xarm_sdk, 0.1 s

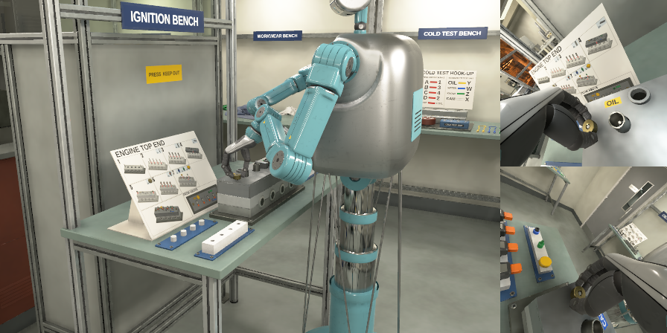R 373 -189 157, 0 0 -100, -85 -53 0, 21, tips 15 26 125, 24 62 126, 7 63 126. L 375 183 158, 0 0 -100, -89 -46 0, 23, tips 15 -26 125, 24 -64 125, 6 -63 126. Base. Camera -383 1492 572, 46 -85 -25, -88 -47 0
right.set_servo_cartesian([373.2, -189.4, 156.8, 180.0, -0.1, -58.2])
right.set_gripper_position(189)
right.move_thumb(15.3, 26.4, 124.6)
right.move_index(23.9, 62.1, 125.6)
right.move_middle(6.9, 63.4, 125.7)
left.set_servo_cartesian([375.3, 182.6, 158.3, -179.9, -0.2, -62.3])
left.set_gripper_position(200)
left.move_thumb(15.1, -25.7, 124.8)
left.move_index(23.9, -64.0, 125.1)
left.move_middle(6.5, -62.6, 125.7)
base.move(0.0, 0.0, 0.0)

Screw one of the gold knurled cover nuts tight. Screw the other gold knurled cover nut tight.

right.set_servo_cartesian([373.2, -189.4, 156.6, 180.0, -0.1, -64.2])
right.set_gripper_position(176)
right.move_thumb(15.5, 27.7, 124.0)
right.move_index(23.8, 58.3, 125.5)
right.move_middle(6.3, 62.9, 125.4)
left.set_servo_cartesian([375.3, 182.6, 158.2, -179.9, -0.2, -68.3])
left.set_gripper_position(177)
left.move_thumb(15.1, -27.3, 124.6)
left.move_index(23.8, -60.0, 125.6)
left.move_middle(6.5, -63.1, 124.7)
